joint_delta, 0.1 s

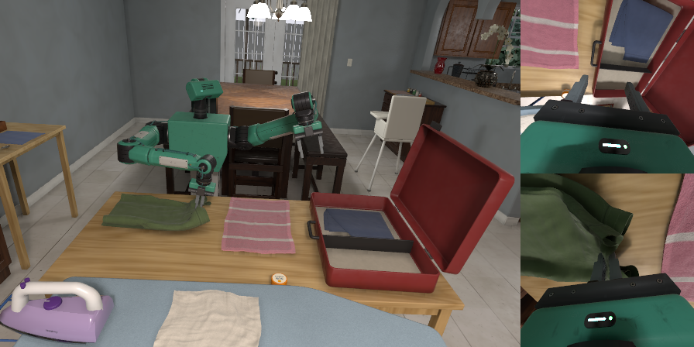R joints 96 3 -91 81 93 -99 78, 571 74 877, 0 -17 -99, 0 99 -17, 8. L joints 137 55 -113 73 92 -109 11, 604 542 1172, 14 27 -95, -3 96 27, 71. Torso joints 487. Base. Camera 1878 300 1633, -91 3 -41, 0 100 6

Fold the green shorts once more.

R518519508517516498499496 B500500500
